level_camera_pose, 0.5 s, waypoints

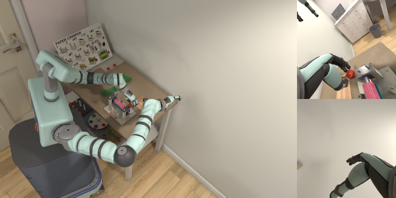R 227 1052 815, 39 88 27, 72 -48 51, 81, tips 13 -10 103, 18 89 104, 3 90 105. L -4 1242 940, -1 100 0, -92 0 39, 19, tips -3 -30 100, 20 -61 106, 6 -61 105. Base. Camera 1363, 7 78 62, 100 -9 0
R557763454539588527572452551081t500500500i500500500m500500500 L499810485499600500408500539019t500500500i500500500m500500500 B500500500

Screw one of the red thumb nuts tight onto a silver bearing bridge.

R556763453539588528572452551081 L498810484500600500403500526031t516512505 B499500500
